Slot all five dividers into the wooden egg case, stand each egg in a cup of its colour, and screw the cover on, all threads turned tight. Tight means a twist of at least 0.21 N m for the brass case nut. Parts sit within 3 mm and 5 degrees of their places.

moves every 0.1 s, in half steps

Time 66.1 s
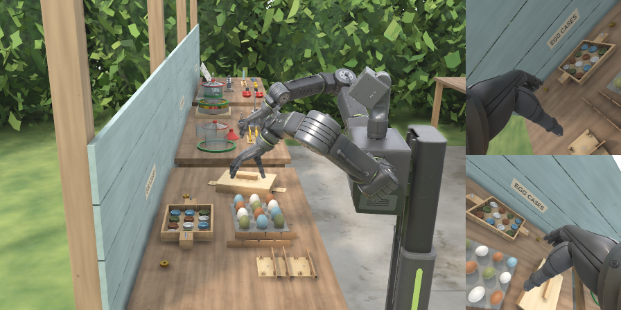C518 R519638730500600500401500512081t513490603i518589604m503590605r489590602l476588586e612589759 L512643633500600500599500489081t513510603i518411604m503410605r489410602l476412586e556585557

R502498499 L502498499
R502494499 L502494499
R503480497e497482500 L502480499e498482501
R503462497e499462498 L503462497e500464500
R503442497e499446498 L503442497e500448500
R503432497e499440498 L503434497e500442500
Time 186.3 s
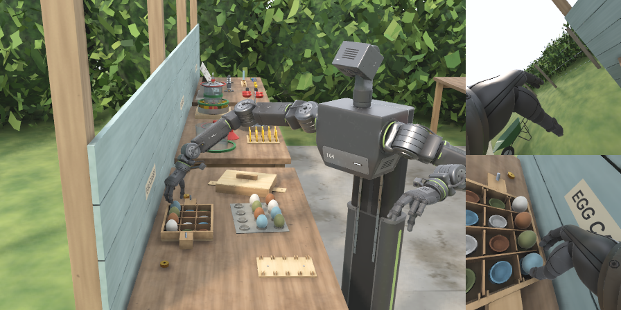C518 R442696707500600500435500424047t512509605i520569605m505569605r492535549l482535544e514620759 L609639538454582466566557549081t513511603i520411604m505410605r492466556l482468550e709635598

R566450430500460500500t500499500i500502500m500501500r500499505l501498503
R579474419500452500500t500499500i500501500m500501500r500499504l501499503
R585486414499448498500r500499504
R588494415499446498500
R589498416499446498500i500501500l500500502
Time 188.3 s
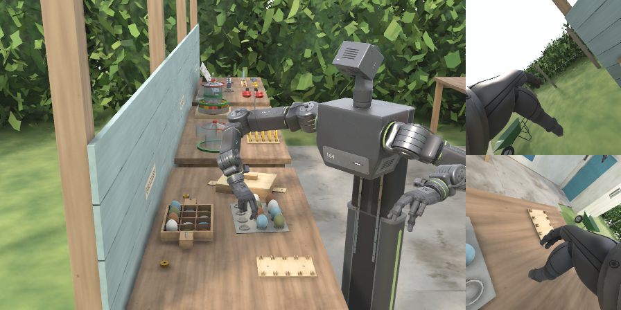C518 R514690657500600500563500422054t512506605i520572605m505572605r492534555l482533550e505628745 L609639538454582466566557549081t513511603i520411604m505410605r492466556l482468550e709635599

R617498476499448498500
R620500479499446498500
R621498483499446498500
R622500488500446500500
R620498489500448500500
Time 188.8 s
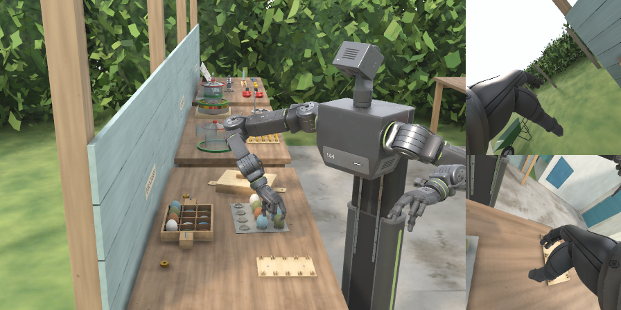C518 R538690653500600500586500450054t512506605i520573605m505572605r492534555l482533550e502632733 L609639538454582466566557549081t513511603i520411604m505410605r492466556l482468550e709635598

R607498492500454500500
R587498493500464500500
R559498496499476498500
hold
hold
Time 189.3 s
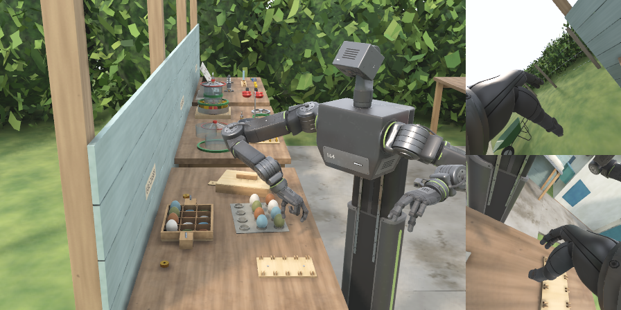C518 R553690651500600500596500471054t512506605i520573605m505572605r492534555l482533550e500637722 L609639538454582466566557549081t513511603i520411604m505410605r492466556l482468550e709635599

hold
hold
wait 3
R500502503
hold
hold
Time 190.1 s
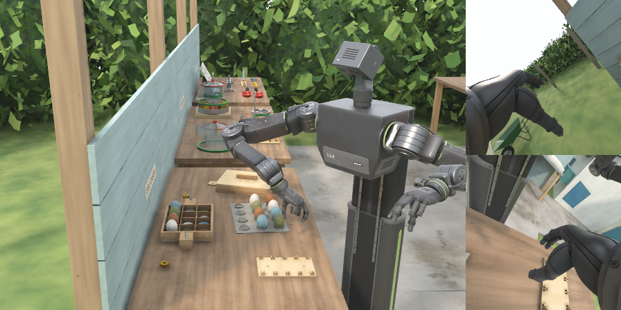C518 R554690651501600499596499472054t512506605i520573605m505572605r492534555l482533550e501637722 L609639538454582466566557549081t513511603i520411604m505410605r492466556l482468550e709635599

hold
hold
B501500497
B503499489
B505498476
B508496463
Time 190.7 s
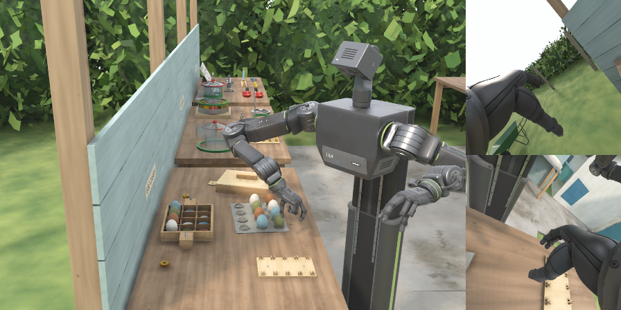C518 R551690653500600499594499467054t512506605i520573605m505572605r492534555l482533550e501637725 L601639538452582468568557546081t513511603i520411604m505410605r492466556l482468550e704635595

B511495452
B514494443
B515494435
B516493428
B517492424
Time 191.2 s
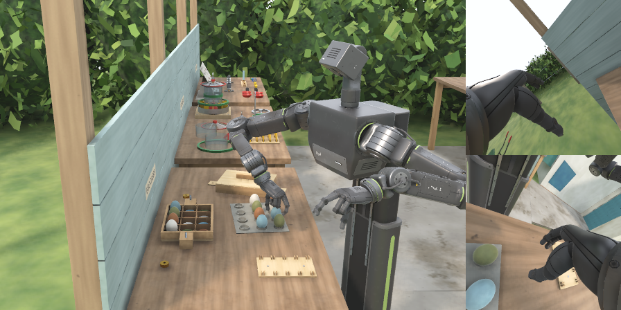C518 R538690668500600499584499446054t512506605i520573605m505572605r492534555l482533550e506637749 L559639544446582480577557528081t513511603i520411604m505410605r492466556l482468550e676635577

R501498504500500500500 B518492423
B518492423
B517492426
B516493431
B514494437
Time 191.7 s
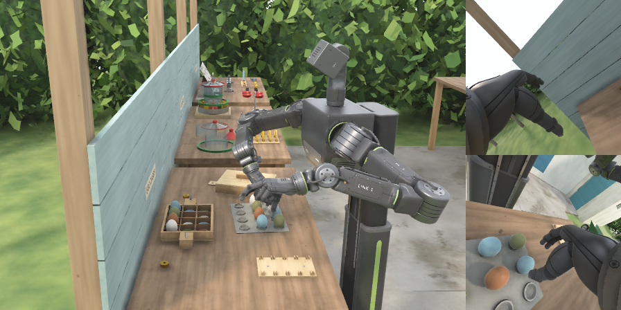C518 R527690689500600499566499425054t512506605i520573605m505572605r492534555l482533550e518637776 L514639564443582496582557506081t513511603i520411604m505410605r492466556l482468550e634635564

B512495445
B510496456
B508497468
B505498481
B502499492
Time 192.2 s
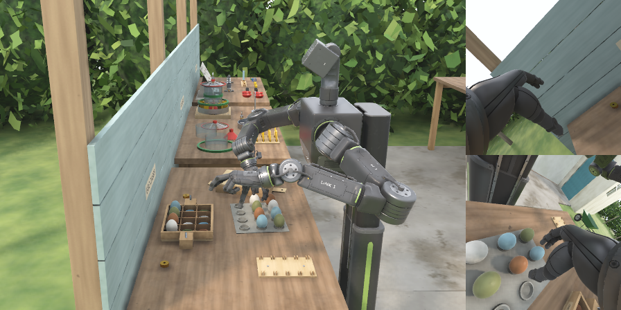C518 R524690700500600499556499417054t512506605i520573605m505572605r492534555l482533550e528637788 L496639578443582503582557496081t513511603i520411604m505410605r492466556l482468550e611635561

hold
hold
hold
hold
R500504503
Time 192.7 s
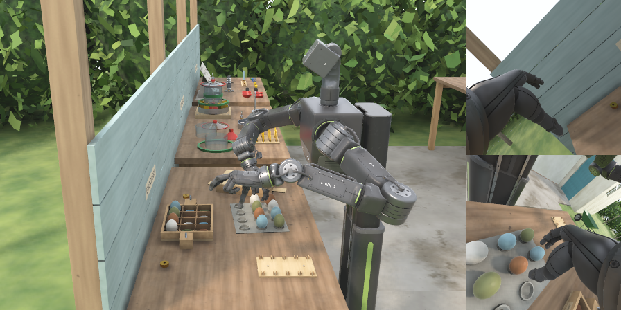C518 R524690700500600499556499417054t512506605i520573605m505572605r492534555l482533550e528637788 L496639577443582503582557496081t513511603i520411604m505410605r492466556l482468550e611635561

R504520507500502500500
R506540513
R506554513501502502500
R503556510
R505542506
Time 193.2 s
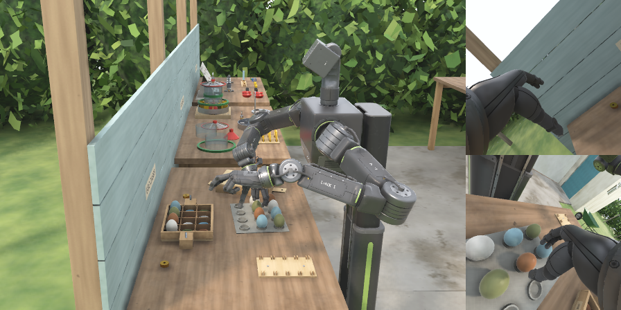C518 R525697701500600500555500417054t512506605i520573605m505572605r492534555l482533550e530640789 L496639578443582503582557496081t513511603i520411604m505410605r492466556l482468550e611635561

R503524503
hold
hold
hold
hold
R501518502
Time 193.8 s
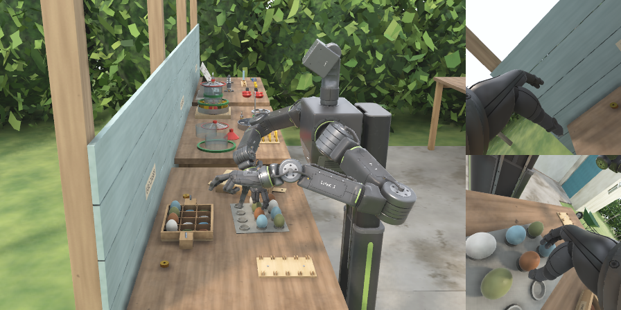C518 R525700702500600500555500417054t512506605i520573605m505572605r492534555l482533550e531641789 L496639578443582503582557496081t513511603i520411604m505410605r492466556l482468550e611635561

R503538503t500502500i500497500m500497500
R503552503t500505500i500495500m500495500
R503552503i500495500m500495500
R501538502t500504500i500495500m500495500
Rt500504500i500495500m500495500
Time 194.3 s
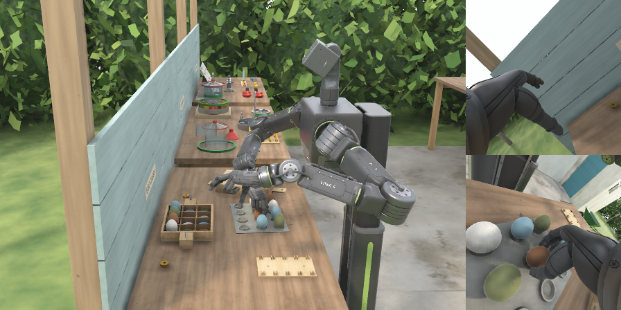C518 R525708702500600500555500417044t513510605i520567605m505567605r492534555l482533550e531645787 L496639578443582503582557496081t513511603i520411604m505410605r492466556l482468550e611635561

Rt500504500i500495500m500495500
R501502502500500500500t500504500i500495500m500495500
Rt500504500i499500500m500500499
Rt500499500i499500500m500499500
Rt500505499i499497499m500496499
Rt501511498i500493499m500492498r500500498l500500498
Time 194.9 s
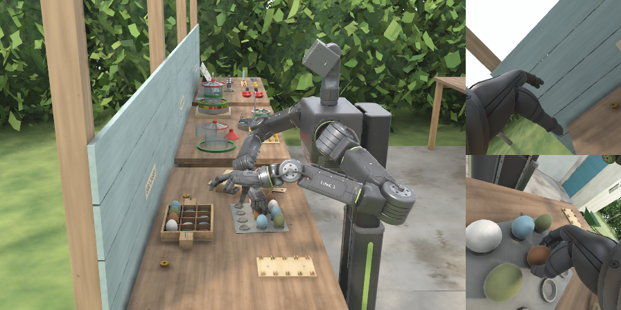C518 R525709702500600500555500417037t513515604i520564605m505564605r492534555l482533550e532645787 L496639577443582503582557496081t513511603i520411604m505410605r492466556l482468550e611635561

Rt501515497i499491499m500491498
Rr500500497l501500498
R501496502t501514497m500491498l501501498
R501474502i499492499r500500498
R501448502r500500498l500500498
R501420502r500500498l500500498
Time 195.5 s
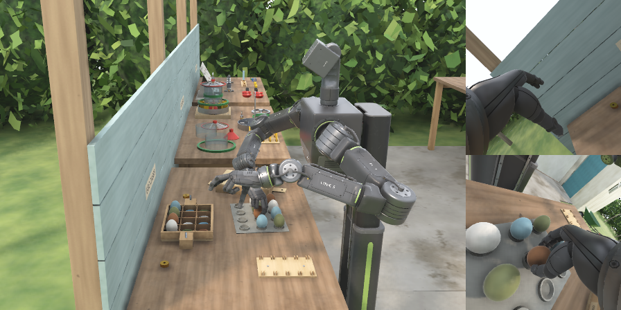C518 R525706702500600500555500417035t513515604i520563605m505563605r492534551l483534546e531644788 L496639578443582503582557496081t513511603i520411604m505410605r492466556l482468550e611635561

R501404502500502500500
R489396499500508500500r500500498l500500498
R470400499500518500500e489452512
R448420496500530500500
R428444494500542500500r499501499l500501499
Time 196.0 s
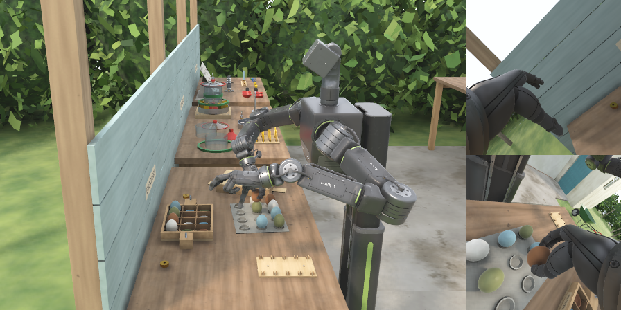C518 R522689702500600500551500414035t513515604i520563605m505563605r492533549l482533544e530636790 L496639578443582503582557496081t513511603i520411604m505410605r492466556l482468550e611635561

R414470493499548498500
R408486493500552500500
R404494494500552500500
R404498494500554500500t500515497r500501499l500501499
R404498491498554501500
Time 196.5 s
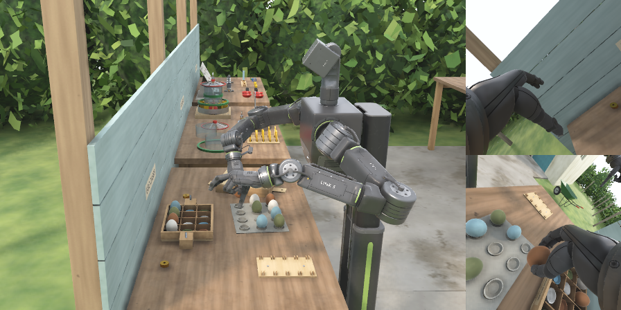C518 R503684700501600500517500401035t513515604i520563605m505563605r491534548l482535543e528634789 L496639578443582503582557496081t513511603i520411604m505410605r492466556l482468550e611635561

R404498491500554503500
R406500492500554503500
R406500492500552503500e477498478
R404500494498552501500
R404498491500552503500
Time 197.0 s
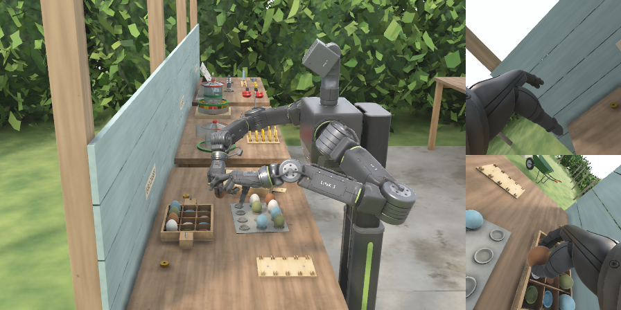C518 R484684698501600500481500402035t512515604i520563605m505563605r491535547l482535543e524634785 L496639578443582503582557496081t513511603i520411604m505410605r492466556l482468550e611635561

R410498489500550503500e487552459
R416496489500546503500e506614438
R418502492500546503500e524656413
R415508497500550500500e529660388
R416530502500552500500e528634383
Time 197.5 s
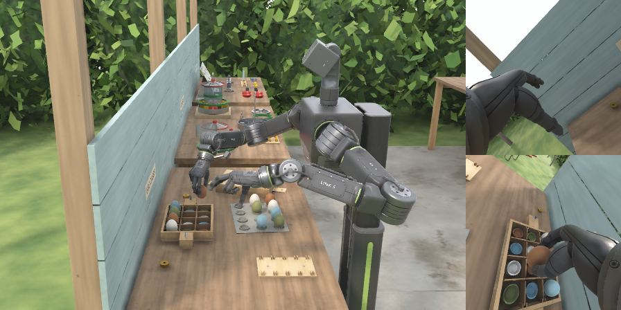C518 R468683696499600500455499411035t512515604i520563605m505563605r491535547l482535543e524653773 L496639577443582503582557496081t513511603i520411604m505410605r492466556l482468550e611635561

R424558503502548499500e526602396
R446578503502538499500e523570421
R468582503e525552446
R487568503e523536465
R497544503
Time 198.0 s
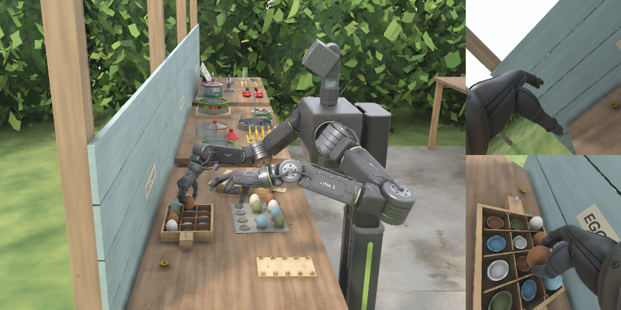C518 R456696696501600500433500426035t512515604i520563605m505563605r491535547l482535543e528667758 L496639577443582503582557496081t513511603i520411604m505410605r492466556l482468550e611635561

Rt502515497r500501500
hold
hold
hold
hold
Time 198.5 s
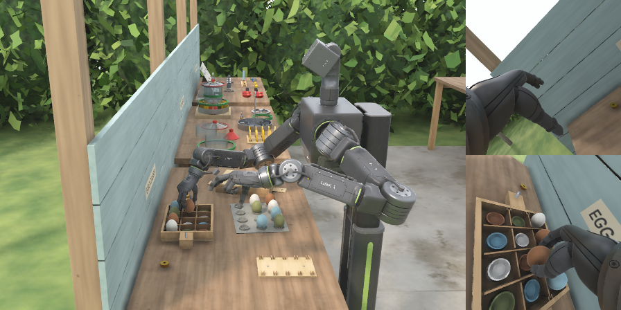C518 R455699696500600500433500426035t513515604i520563605m505563605r492536547l482535542e529669756 L496639577443582503582557496081t513511603i520411604m505410605r492466556l482468550e611635561

R501510502
R500522500
R502530499
R502532499
R503532500
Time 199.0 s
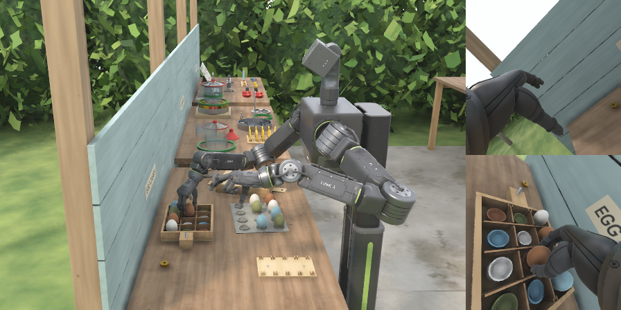C518 R455703695500600500433500426035t513515604i520563605m505563605r492536547l482535542e530670756 L496639577443582503582557496081t513511603i520411604m505410605r492466556l482468550e611635561

R503528503
R503520503
hold
hold
hold
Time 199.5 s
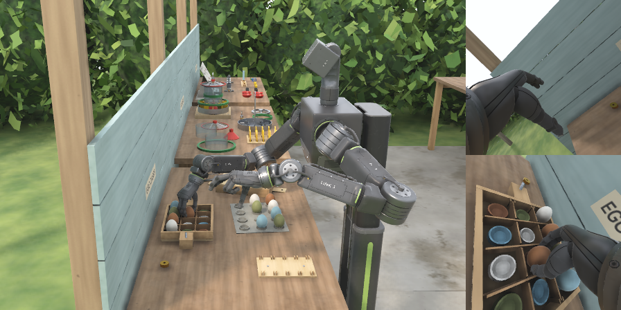C518 R455707695500600500433500426035t513515604i520563605m505563605r492536547l482535542e531671755 L496639577443582503582557496081t513511603i520411604m505410605r492466556l482468550e611635561

hold
R501498502t500508499i500496499m500496499
R501496502t500501500i500499500m500499500
Rt500499500i500501500m500501500
R501490502t500499500i500502500m500502500
R503470503t500498500i500503500m500502500
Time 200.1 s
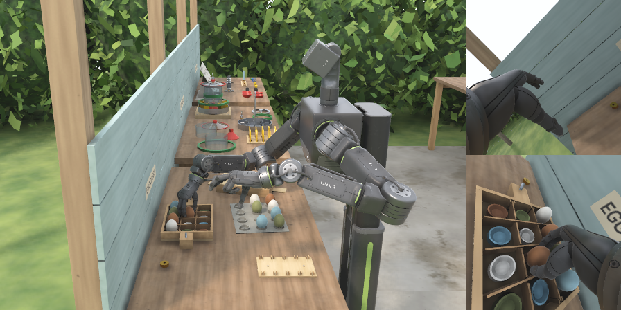C518 R455706695500600500433500426039t513513604i520564605m505565605r492536547l482535542e531671755 L496639577443582503582557496081t513511603i520411604m505410605r492466556l482468550e611635561

R506446501t500498500i500503500m500503500
R518424500498492501500t500494500i500507500m500507500r500500501l500499503
R536416496498482501500t500499500i500502500m500503500r500498505
R557428494500470500500t500496500i500504500m500505500r500499504l501498505
R576448492500460500500l500500503e502484543
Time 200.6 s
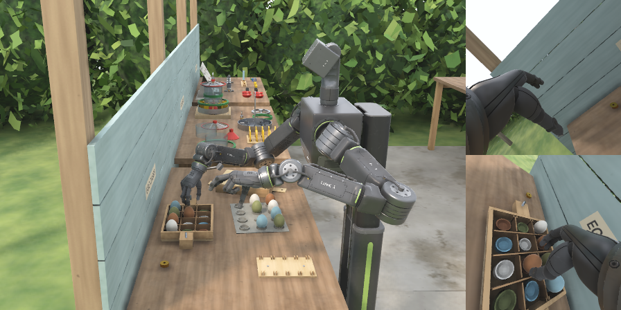C518 R461693695499600500440499420049t513509604i520570606m505571606r492535551l482534547e530668758 L496639577443582503582557496081t513511603i520411604m505410605r492466556l482468550e611635561

R590472490500454500500m500502500r500500502l500500502e506480552
R598486490500450500500i500502500m500501500l500500501e506474557
R599496488499448498500t500499500i500501500r500500502l500500501e504468559
R599500488500448497500r500500502l500500501e502468553
R599500488500448497500l500500501e499466550
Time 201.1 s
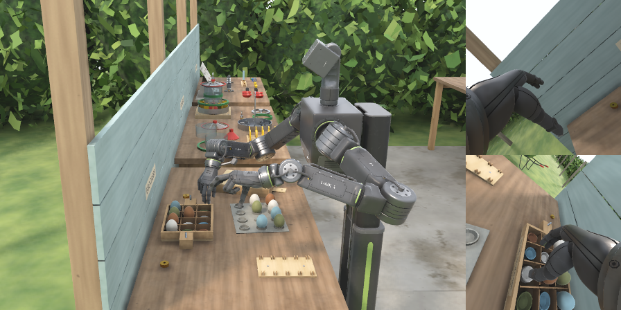C518 R479690692499600500470500405053t513507605i520572606m505572606r492534554l481534548e531664769 L496639577443582503582557496081t513511603i520411604m505410605r492466556l482468550e611635561

R599500488500448497500e501470538
R600500490499448498500r500500501e501474533
R599500488499448498500e497472528
R599500488499448498500r500499501e497478521
R599500488500448497500t500499500i500501500m500501500e494480515
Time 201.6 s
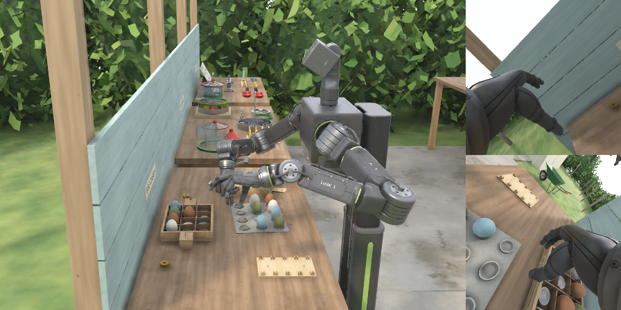C518 R498690689499600500504500400053t513507605i520572606m505572606r492534555l481534549e531658775 L496639577443582503582557496081t513511603i520411604m505410605r492466556l482468550e611635561

R599500488500448497500l501499501e492480512
R599500488500448497500e486478509
R599500488499448498500e487482503
R598504490499450498500e485486497
R595518489499450498500e490498490
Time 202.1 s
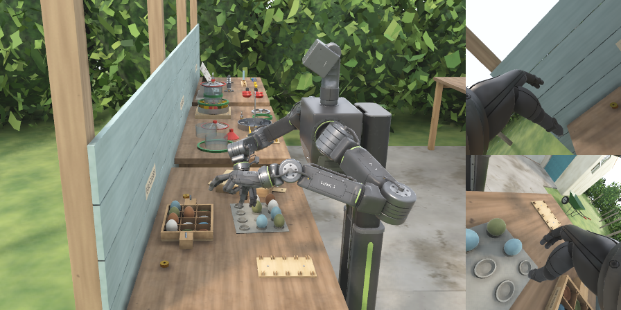C518 R516690686499600500537500407054t513506605i520573606m505573605r492533556l482533550e529655777 L496639577443582503582557496081t513511603i520411604m505410605r492466556l482468550e611635561

R590536490499454498500e490500488
R569550492499464498500e493502488
R544556497500478500500e496504493
R523542499
R511524501
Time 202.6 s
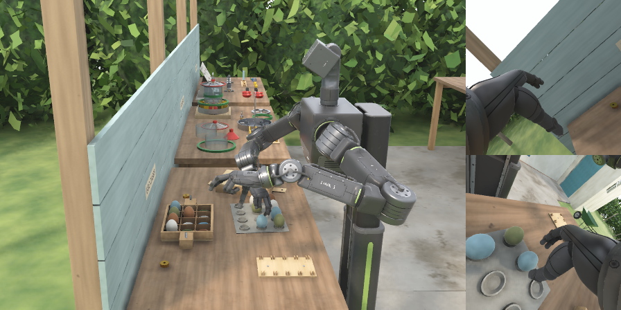C518 R527699685500600500554500416054t513506605i520573606m505573605r492533556l482533550e528655775 L496639577443582503582557496081t513511603i520411604m505410605r492466556l482468550e611635561

hold
hold
hold
hold
R501514502
R501528502t500501500i500501500
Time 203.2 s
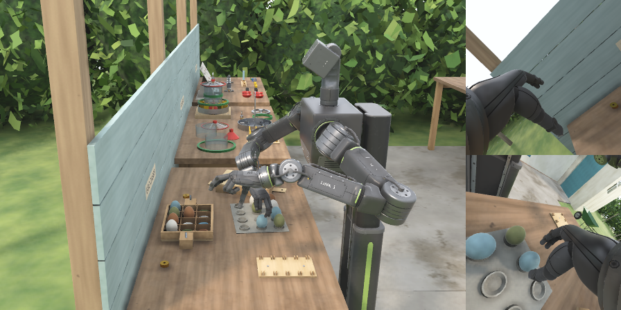C518 R527701685500600500555500416054t513506605i520573606m505573605r492533556l482533550e528656775 L496639577443582503582557496081t513511603i520411604m505410605r492466556l482468550e611636561

R501540502500500497500i500499500m500499500
R501542504t500503500i500498500m500497500
R501540504t500505500i500496500m500495500
R503536503i500496500m500495500
R501524502t500505500i500496500m500495500
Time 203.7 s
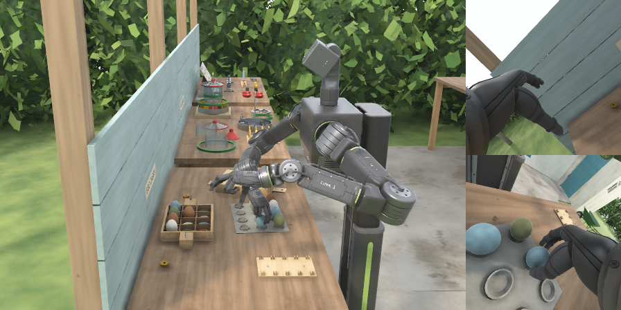C518 R527709685501600500555499416045t513510605i520569606m505568606r492533556l482533550e530658774 L496639577443582503582557496081t513511603i520411604m505410605r492466556l482468550e611636561

Rt500504500i500495500m500495500
Rt500504500i500495500m500495500
Rt500504500i500495500m500494500
Rt500504500i500494500m500500499
Rt500502500i500498500m500498500
Rt500508499i499497499m500495499r500500499l500500499
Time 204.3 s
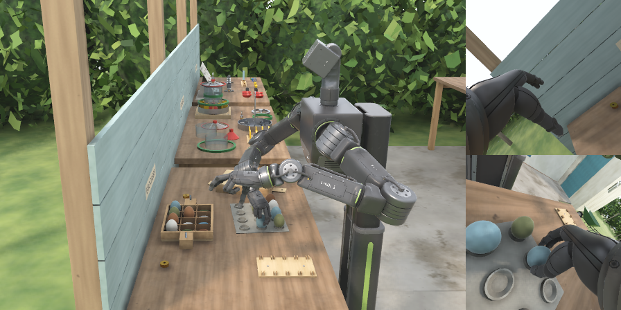C518 R527710685501600500555499416038t513514605i521564606m505564605r492533556l482533550e530659774 L496639577443582503582557496081t513511603i520411604m505410605r492466556l482468550e611636561

Rt501513497i499494498m500492498r500500497l500500498
Rt501510498i499495499m500494498
Rl501500498
R503496503r500500498l501501498
R503474503r500500498
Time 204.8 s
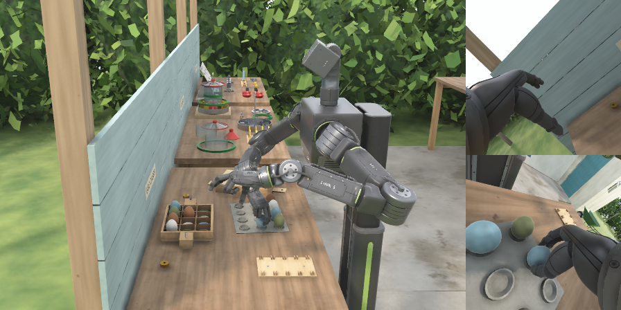C518 R527709685501600500555499416036t513515604i520563605m505563605r492533552l483533547e530659774 L496639577443582503582557496081t513511603i520411604m505410605r492466556l482468550e611636561

R501446502r500500498l500500498
R501420502
R498404501t500510499r500500498l500500498
R488396507500506500500t500512498i499494499m500494498r500500498
R472398513500514500500t500513498m500493498l500501498
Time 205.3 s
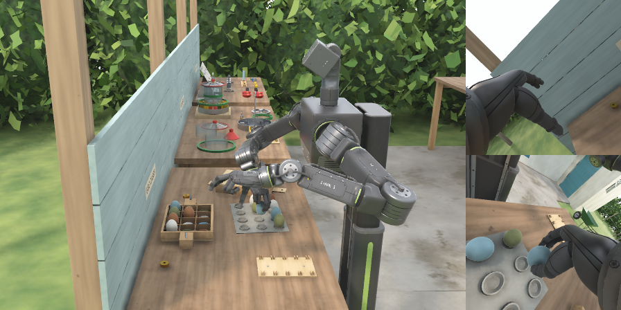C518 R526693685501600500553499415036t513515604i520563605m505563605r492533549l482534544e527654775 L496639577443582503582557496081t513511603i520411604m505410605r492466556l482468550e611636561

R447418520500528500500t500514497i499493499r500501498
R425444528500540500500
R410470533500548500500l500501499
R403486536501552502500r500501499e510472531
R401494537501552502500
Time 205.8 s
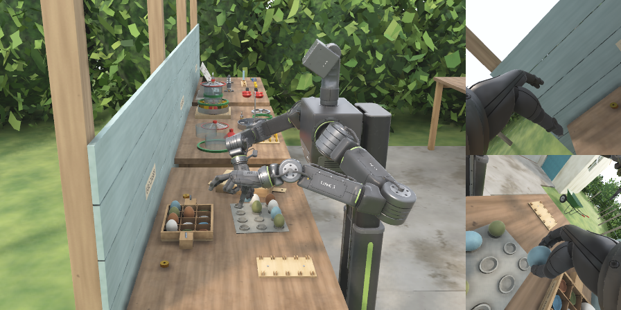C518 R510684691501600500528500404035t513515604i520563605m505563605r492535547l482535543e527648781 L496639577443582503582557496081t513511603i520411604m505410605r492466556l482468550e611636561

R398496537501554502500
R398498537501554502500
R398500537500554503500r499501500
R398500537500554503500
R401500537500554503500
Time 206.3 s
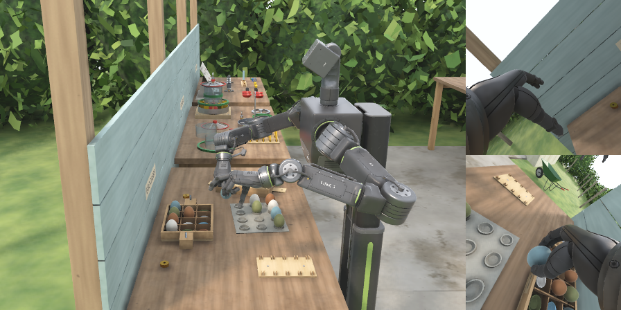C518 R492684697501600500495500400035t513515604i520563605m505563605r491535547l482535543e528645784 L496639577443582503582557496081t513511603i520411604m505410605r492466556l482468550e611635561

R400498539501554502500
R400498536501554502500
R400498536501554502500
R400500536500554503500
R399502534500552503500e488514479
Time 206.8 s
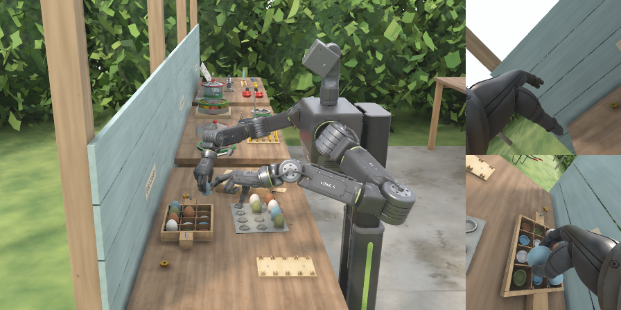C518 R470684705501600501457501410035t513515604i520563605m505563605r491536547l482535543e527644783 L496639578443582503582557496081t513511603i520411604m505410605r492466556l482468550e611635561

R401512535500552503500e496552457
R412538531501546502500e505572447
R429564527500540500500e511574447
R456578518501526502500e513560459
R479576512
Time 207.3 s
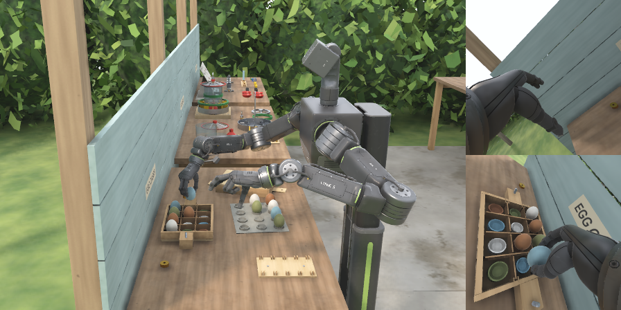C518 R455693710501600500434501425035t513515604i520563605m505563605r491536547l482535543e527655775 L496639577443582503582557496081t513511603i520411604m505410605r492466556l482468550e611635561

R494554505501506502500
R500530503
hold
hold
hold
hold
